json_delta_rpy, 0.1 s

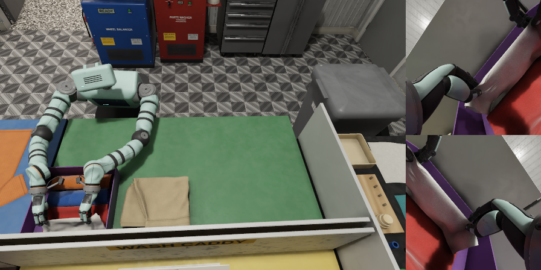R 884 -110 894, 45 3 -89, 88 17 45, 0, tips 13 35 103, 18 47 104, 4 47 104. L 872 64 894, 45 3 -89, -89 7 -45, 1, tips 14 -34 103, 18 -47 104, 4 -49 105. Base. Camera 1174 492 1953, -58 4 -81, -1 100 5

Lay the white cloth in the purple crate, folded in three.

{"right": {"position": {"x": -3.0, "y": -0.3, "z": -1.6}, "rotation": {"roll": 0.1, "pitch": 0.5, "yaw": 0.0}}, "left": {"position": {"x": -3.8, "y": -0.3, "z": -2.1}, "rotation": {"roll": 0.1, "pitch": 0.9, "yaw": 0.0}, "grip": 0.00}}
